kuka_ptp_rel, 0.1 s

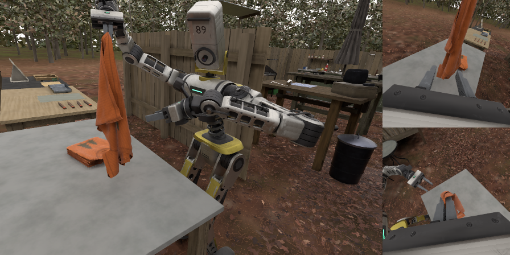R joints 119 25 -65 62 117 -92 -17, 488 -55 1360, 22 67 -70, 95 -31 0, 3. L joints 54 81 -42 127 116 -37 -25, 421 163 1128, 48 -80 -36, -86 -51 0, 47. Torso joints 408. Base. Camera 733 772 1347, -57 -74 -35, -80 59 6

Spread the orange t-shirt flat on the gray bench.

R: PTP_REL {A1 0.30, A2 0.08, A3 -0.45, A4 0.80, A5 -0.99, A6 0.79, A7 2.07}
R: GRIP(0.0)
L: PTP_REL {A1 0.06, A2 0.40, A3 -0.48, A4 1.09, A5 -2.39, A6 1.45, A7 2.78}
